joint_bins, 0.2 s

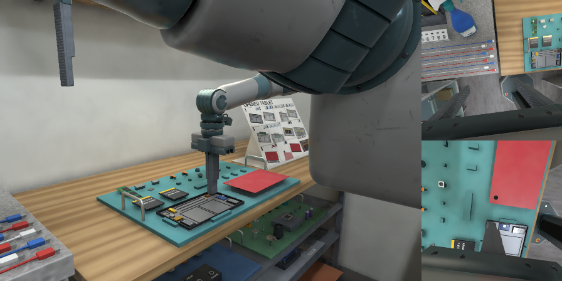R joints 84 33 -100 118 79 -81 -3, 501 -122 33, 0 -1 -100, -100 3 0, 0. L joints 123 67 -95 121 -65 105 -122, 439 366 349, 0 0 -100, 0 -100 0, 128. Torso joints 687. Base. Camera -35 497 345, 65 -74 -20, -75 -66 0

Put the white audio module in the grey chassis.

131 128 130 129 132 126 128 0 128 128 128 128 128 128 128 255 128 128 128 128
